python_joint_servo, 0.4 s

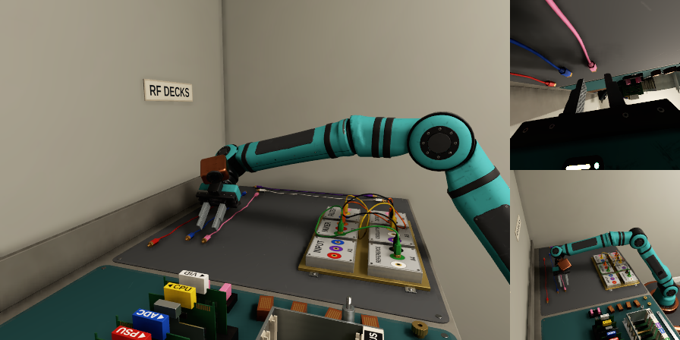R joints 9 30 74 50 91 -109, 921 34 40, -5 79 -61, -100 -6 0, 32. Base. Camera 520 740 342, 35 -92 -19, -93 -35 -1
arm.servo_j([0.161, 0.525, 1.288, 0.880, 1.594, -1.902])
arm.gripper.move(0.032)
base.move(0.000, 0.000, 0.000)

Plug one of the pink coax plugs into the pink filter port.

arm.servo_j([0.156, 0.529, 1.326, 0.882, 1.564, -1.931])
arm.gripper.move(0.000)
